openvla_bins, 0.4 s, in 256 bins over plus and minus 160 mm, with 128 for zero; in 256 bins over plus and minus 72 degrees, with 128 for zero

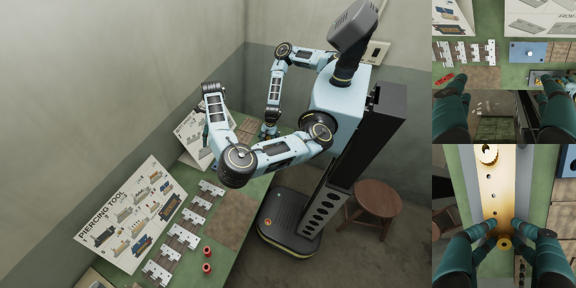R 302 -22 1229, 8 66 75, -85 -34 39, 20, tips 19 -18 131, 19 18 132, -19 20 131, -19 -20 131. L 2 -38 883, 8 65 75, 49 -68 54, 112, tips 19 66 131, 19 -66 131, -19 -66 131, -19 66 131. Base. Camera 1002, -8 -65 -75

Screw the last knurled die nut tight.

122 123 133 133 170 177 0 128 135 124 128 116 121 128 117 122 128 139 122 128 128 128 128 128 128 255 128 128 128 128 128 128 128 128 128 128 128 128 128 128 128
